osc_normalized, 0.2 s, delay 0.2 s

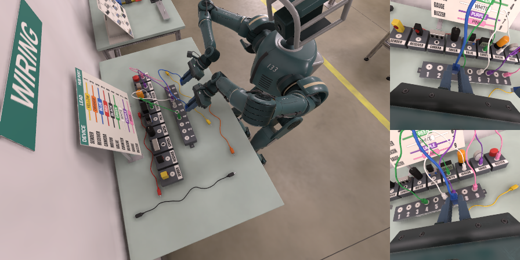R 472 -163 961, 78 1 -63, 1 -100 0, 15. L 490 27 974, 73 -2 -69, -1 -100 1, 15. Base. Camera 565 564 1740, -8 -47 -88, -96 26 -5

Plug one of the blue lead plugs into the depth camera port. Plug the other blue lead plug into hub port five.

[0.000, 0.000, 0.000, 0.000, 0.000, 0.000, 1.00, 0.000, 0.000, 0.000, 0.000, 0.000, 0.000, 1.00, -0.014, 0.090, 0.047]
